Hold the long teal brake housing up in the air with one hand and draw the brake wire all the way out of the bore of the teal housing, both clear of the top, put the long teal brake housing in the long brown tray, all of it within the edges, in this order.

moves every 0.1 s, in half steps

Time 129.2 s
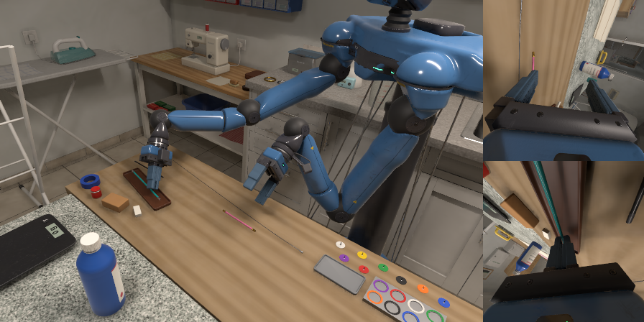C532 R435665454498568427561559553004e511626525 L514644425448557436464418456094e589677455

R499510502
R500508500
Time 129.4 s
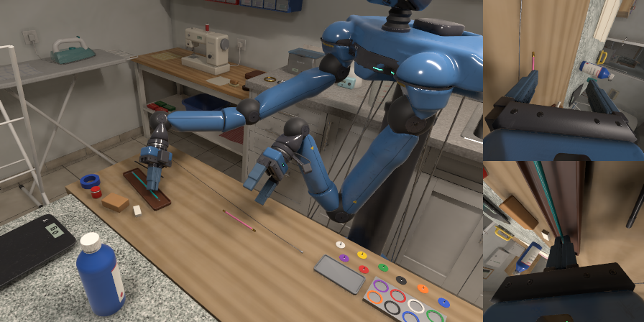C532 R435666455498568427561559553004e511626526 L514644425448557436464418456094e589677455

R500506500
R500504500
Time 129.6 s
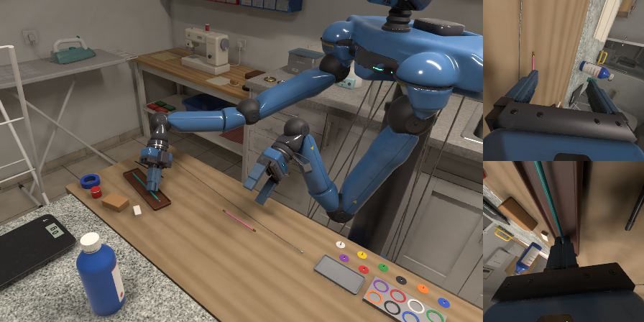C532 R435667455498568427561559553004e511626525 L514644425448557436464418456094e589677455

R502506501
R502508501
